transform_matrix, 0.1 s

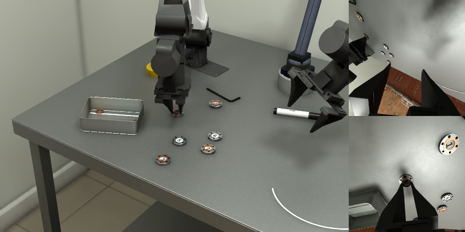R 321 -152 22, 6 7 -100, -51 86 2, 20. L 262 163 98, 45 -45 -77, 21 89 -40, 75. Camera 1264 657 771, -64 -56 -53, -65 76 0
right matrix: -0.857 -0.511 0.062 0.321 -0.508 0.859 0.066 -0.152 -0.087 0.025 -0.996 0.022; gripper: 0.020
left matrix: -0.869 0.209 0.448 0.262 -0.020 0.890 -0.455 0.163 -0.494 -0.404 -0.770 0.098; gripper: 0.075

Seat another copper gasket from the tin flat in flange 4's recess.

right matrix: -0.858 -0.511 0.057 0.320 -0.508 0.859 0.061 -0.153 -0.080 0.023 -0.997 0.022; gripper: 0.010
left matrix: -0.870 0.211 0.446 0.262 -0.018 0.890 -0.456 0.163 -0.493 -0.404 -0.770 0.098
